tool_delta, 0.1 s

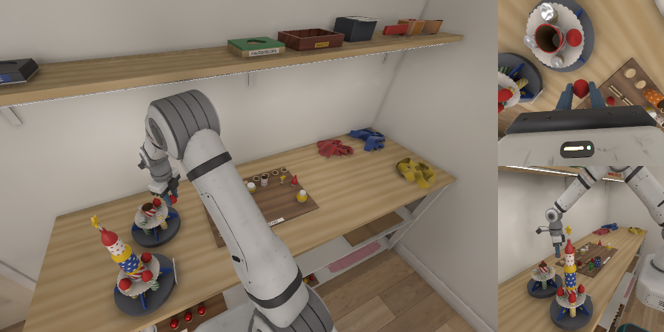R -300 635 529, 1 100 0, 34 -1 94, 30. Camera 1586, 0 66 75, 100 0 0

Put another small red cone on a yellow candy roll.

R530467499501501502494
